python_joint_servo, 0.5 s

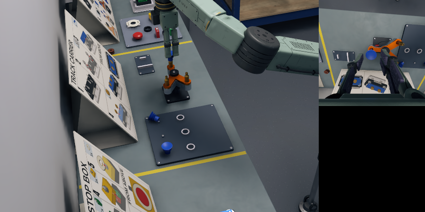R joints -18 114 79 80 67 104 110, 711 -239 151, 0 0 -100, -4 100 0, 46. Torso joints 584. Camera 929 915 923, -11 -75 -66, -97 21 -8
arm.servo_j([-0.313, 1.992, 1.384, 1.396, 1.175, 1.811, 1.925])
arm.gripper.move(0.046)
torso.move(0.584)

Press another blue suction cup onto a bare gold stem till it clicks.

arm.servo_j([-0.500, 2.023, 1.370, 1.405, 1.146, 1.822, 1.827])
